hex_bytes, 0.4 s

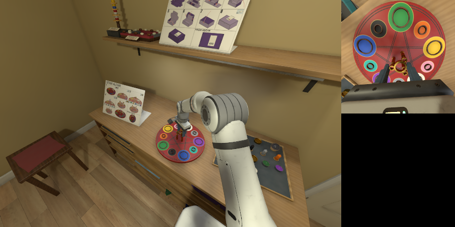R 74 645 548, 0 100 1, -52 -1 86, 48. Base. Camera 743, 0 65 76, 100 0 0

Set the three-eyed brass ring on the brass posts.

7FC806866800800800A81800800800
